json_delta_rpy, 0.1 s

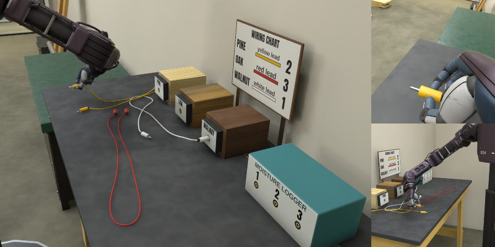R 398 -244 65, -29 47 -83, 88 48 -3, 3, tips 14 26 90, 16 46 92, 6 37 53, -8 34 48, -18 34 43. Base. Camera -826 -738 586, 88 6 -46, 8 -100 2

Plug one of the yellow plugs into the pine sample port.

{"arm": {"position": {"x": 7.6, "y": -4.3, "z": 1.1}, "rotation": {"roll": -0.3, "pitch": 0.4, "yaw": -6.2}, "grip": 0.00}}
